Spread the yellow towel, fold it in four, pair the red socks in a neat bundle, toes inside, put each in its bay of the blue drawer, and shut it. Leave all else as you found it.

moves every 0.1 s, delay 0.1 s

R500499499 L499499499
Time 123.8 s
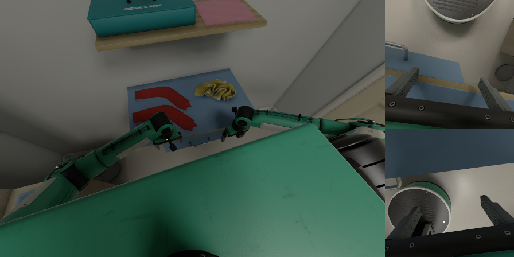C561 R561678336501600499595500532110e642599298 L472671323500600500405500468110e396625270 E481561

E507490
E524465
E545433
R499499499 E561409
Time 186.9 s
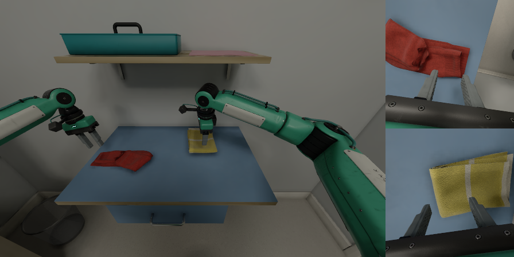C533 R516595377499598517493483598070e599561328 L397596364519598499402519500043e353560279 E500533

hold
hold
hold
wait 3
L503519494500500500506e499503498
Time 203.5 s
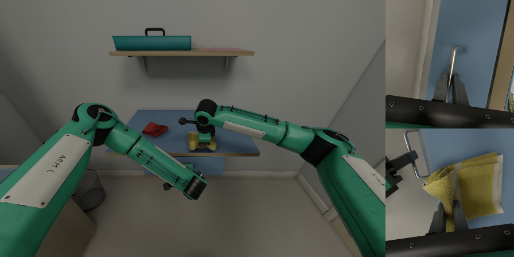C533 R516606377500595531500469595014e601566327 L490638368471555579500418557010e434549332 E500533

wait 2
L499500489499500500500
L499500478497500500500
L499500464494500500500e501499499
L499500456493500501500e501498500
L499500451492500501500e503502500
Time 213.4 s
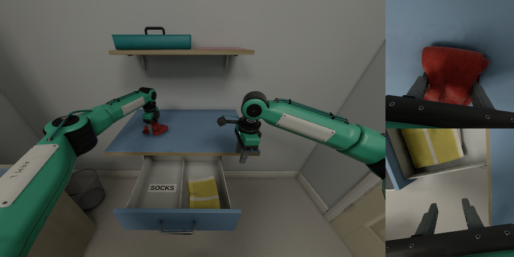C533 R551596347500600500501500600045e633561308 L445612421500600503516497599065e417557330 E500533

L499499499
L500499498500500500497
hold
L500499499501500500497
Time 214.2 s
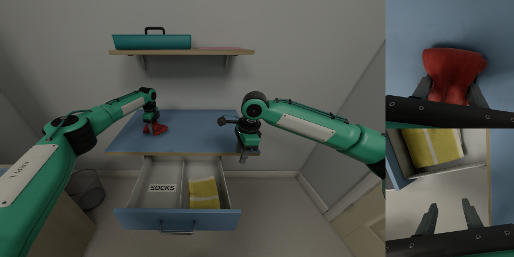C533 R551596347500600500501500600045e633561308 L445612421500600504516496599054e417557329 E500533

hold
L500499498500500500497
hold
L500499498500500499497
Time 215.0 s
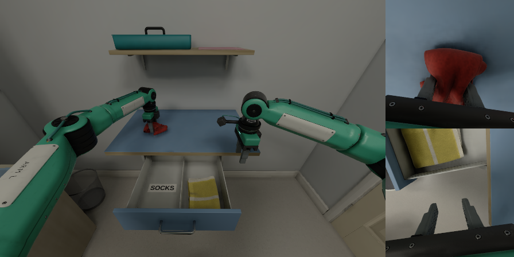C533 R551596347500600500501500600045e633561308 L445612421500600503516497599043e417557330 E500533

L500499498
L499499499500500500497
hold
L500500498500500500497
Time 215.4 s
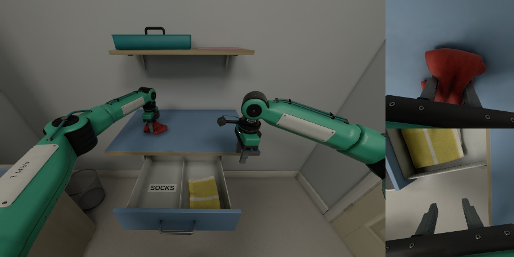C533 R551596347500600500501500600045e633561308 L445612421500600503516497599037e417557330 E500533

hold
L500499499500500500497
L500499499
L500499499501500500497
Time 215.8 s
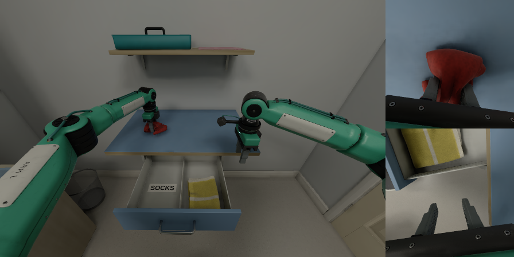C533 R551596347500600500501500600045e633561308 L445612421500600503516497599032e417557330 E500533

hold
L499499498500500500497
hold
L500500498500500500497
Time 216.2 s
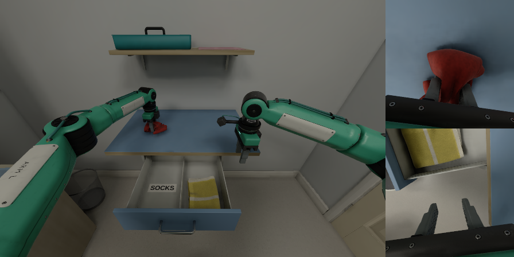C533 R551596347500600500501500600045e633561308 L445612421500600504516496599027e417557330 E500533

hold
L499500499500500500497
hold
L500500498500500500497
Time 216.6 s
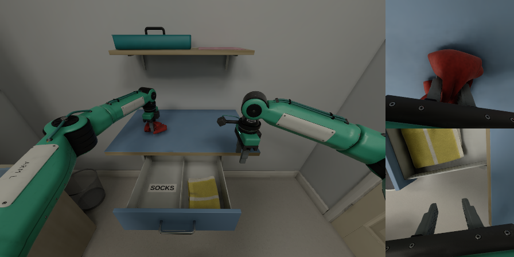C533 R551596347500600500501500600045e633561308 L445612421500600504516496599023e417557330 E500533

hold
L500499498500500500497
hold
L500500499500500500497
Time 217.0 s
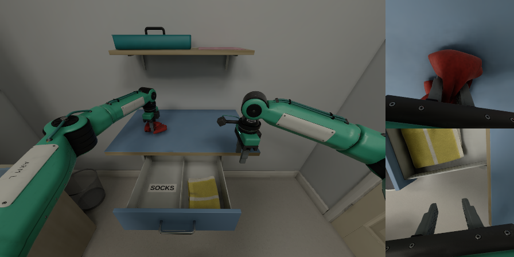C533 R551596347500600500501500600045e633561308 L445612421500600504515497599021e417557330 E500533

L499500499
L499500498500500500497
hold
L500499499500500500497
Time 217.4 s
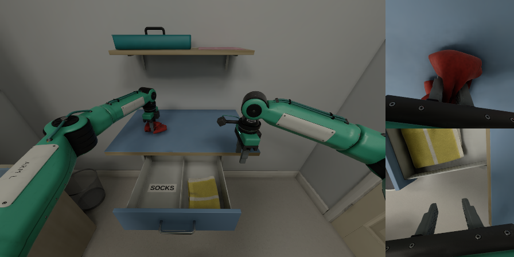C533 R551596347500600500501500600045e633561308 L445612421500600503515497599019e417557330 E500533

L500499499
L500500498500500500497
L499500498
L499500499500500500497
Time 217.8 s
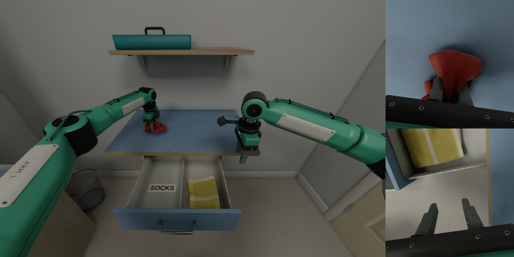C533 R551596347500600500501500600045e633561308 L445612421500600503515497599019e417557330 E500533

hold
hold
hold
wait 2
L500481495
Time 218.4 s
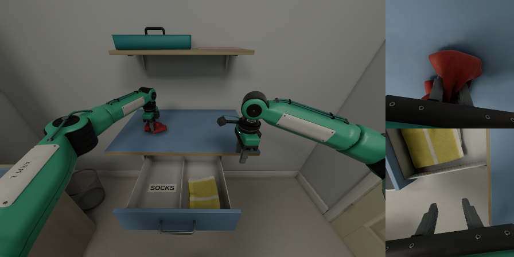C533 R551596347500600500501500600045e633561309 L445612421500600503515497599018e417557330 E500533

L500462491e494479496
L500454487501500500497
L501459483500500500500
L505472474499499500497
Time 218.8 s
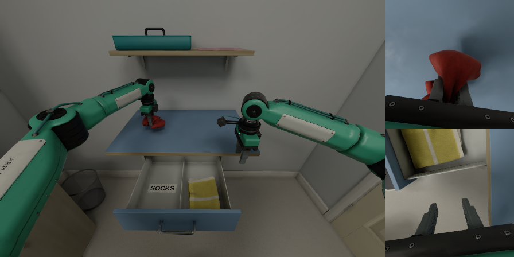C533 R551597347500600500501500600045e633561308 L446599417500600504515496599018e413550328 E500533

L508484463499498499500
L510494452499497499500e463494484
R499498499 L511499446499497500500
L513502444499497500500
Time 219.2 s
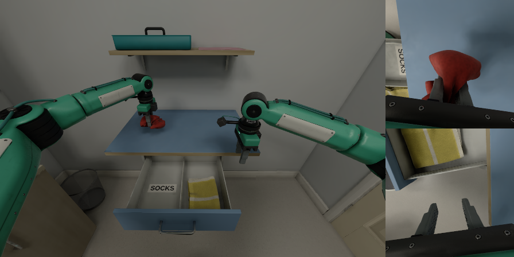C533 R551597347500600500501500600045e633561308 L449593401500600503512497599018e400546322 E500533

L514503444498497499500
L513504443498497499500e476501486
L513504443498497500500e479498486
L513503443499497500500e482498487
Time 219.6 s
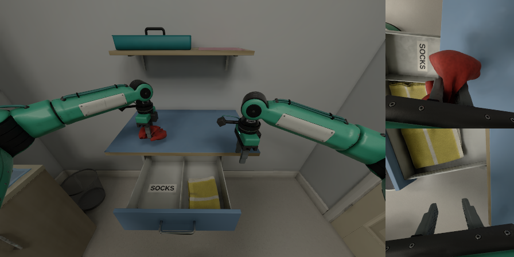C533 R551597347500600500501500600045e633561308 L455594378500600502508498600018e387546315 E500533

L513503444498496500500e485501489
R500499499 L513504446e488501491
L512507449498497499497e491502493
L510515457499497499500
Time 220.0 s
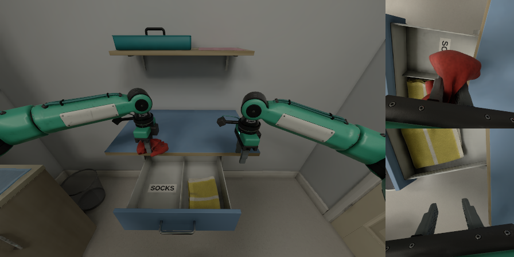C533 R551597347500600500501500600045e633561309 L460596356499600501504499600018e380545310 E500533

L508524466499498500500
L506535477499499500500
L504544486
L501550493e502523504
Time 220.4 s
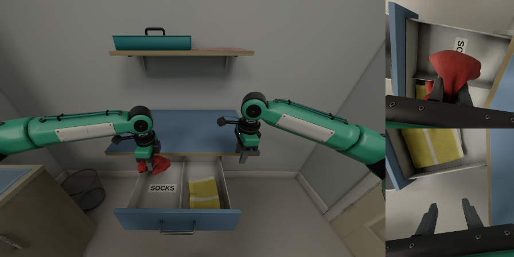C533 R551597347500600500501500600045e633561309 L463608344500600501501499600018e377549308 E500533

L500553496e502522504
L500555498
L500554498
L500549499
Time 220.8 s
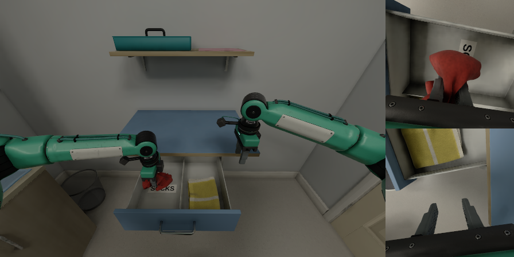C533 R551597347500600500501500600045e633561309 L463632343500600500501500600018e378559310 E500533

L500542499
L500534499
L500527499e505512503
L500515500
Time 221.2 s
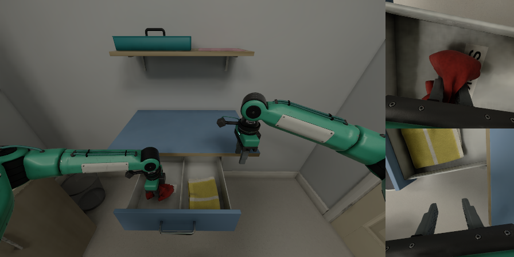C533 R551597347500600500501500600045e633561309 L463649343500600500501500600018e379569311 E500533

hold
hold
hold
hold
hold
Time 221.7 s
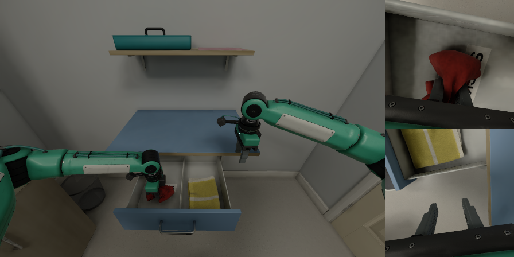C533 R551596347500600500501500600045e633561309 L463651343500600500501500600018e380570311 E500533

L499499499
L498499500
hold
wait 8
R481502487501510502497 L500499499500500500540
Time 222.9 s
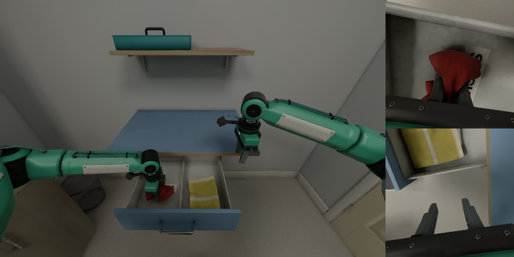C533 R551597347500600500501500600045e633561309 L463651343500600500501500600018e379570311 E500533

R463505475502520504500 L500495499500500500540
R454506469503525504497 L500477499500500500540
R454505469503525504497 L499457500500500500540
R455506469502525505497 L500447500500500500540
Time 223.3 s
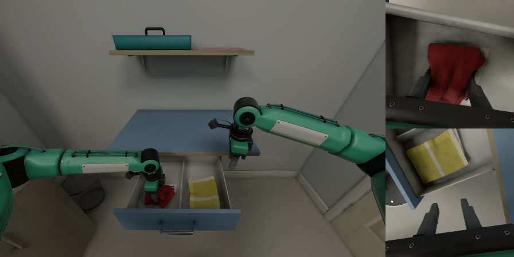C533 R538598340497600503524498597041e628562313 L463647343500600500501500600069e379568311 E500533

R455506469502525505497 L500446500500500500521e496474497
R455506470502525505497e464498522 L500446500e498473498
R455506470503525504497e460497521 L499446500e498474497
R455506469502525504497 L495448499e497477495
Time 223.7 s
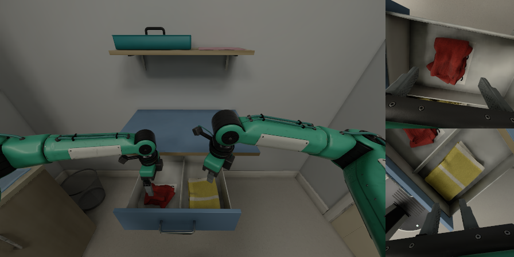C533 R519601327493599509557497582035e614562321 L463625343500600500501500600110e377557309 E500533

R455506469502525505497 L489452499e493479491
R456507470503526505497 L478458500
R457509470503524505497 L468464500
R459515470501517503497 L460469500
